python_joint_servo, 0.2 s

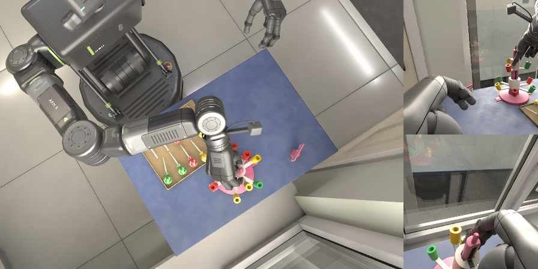R joints 122 3 -88 64 -119 94 -64, 689 15 971, 31 26 -91, 64 -77 0, 29, tips 16 24 124, 24 68 126, 7 68 126, -10 43 56, -22 42 51. L joints 101 102 -66 123 121 -42 19, 444 308 992, 22 -63 -74, -93 8 -35, 59, tips 15 -10 124, 23 -84 126, 7 -84 126, -10 -41 66, -21 -39 60. Torso joints 127. Camera 667 -87 1899, -13 10 -99, 67 74 -1
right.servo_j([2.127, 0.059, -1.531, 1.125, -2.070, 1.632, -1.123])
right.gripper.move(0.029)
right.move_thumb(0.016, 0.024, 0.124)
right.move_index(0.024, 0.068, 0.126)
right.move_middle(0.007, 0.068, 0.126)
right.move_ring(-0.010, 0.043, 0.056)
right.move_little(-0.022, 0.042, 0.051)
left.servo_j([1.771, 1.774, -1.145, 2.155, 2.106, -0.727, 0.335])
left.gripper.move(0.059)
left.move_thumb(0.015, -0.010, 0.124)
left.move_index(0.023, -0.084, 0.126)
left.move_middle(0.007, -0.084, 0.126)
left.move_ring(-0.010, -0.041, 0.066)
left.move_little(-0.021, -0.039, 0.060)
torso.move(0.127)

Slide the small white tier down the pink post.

right.servo_j([2.126, 0.058, -1.531, 1.123, -2.069, 1.632, -1.124])
right.gripper.move(0.030)
right.move_thumb(0.016, 0.023, 0.124)
right.move_index(0.024, 0.069, 0.126)
right.move_middle(0.007, 0.069, 0.125)
right.move_little(-0.021, 0.041, 0.052)
left.move_ring(-0.010, -0.041, 0.065)
left.move_little(-0.021, -0.039, 0.059)
